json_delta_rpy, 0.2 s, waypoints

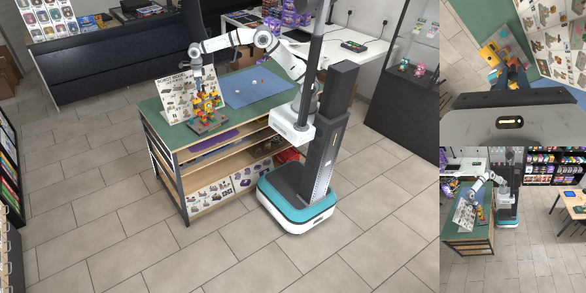R 418 539 263, -1 0 -100, 93 -37 -1, 19. Base. Camera -994 1189 1120, 66 -36 -65, -51 -86 -4

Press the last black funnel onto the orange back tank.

{"arm": {"position": {"x": 1.1, "y": -0.4, "z": -9.3}, "rotation": {"roll": 0.2, "pitch": 0.5, "yaw": 0.0}, "grip": 0.00}, "base": {"forward": 0.2, "left": 0.0, "turn_left": 0.0}}
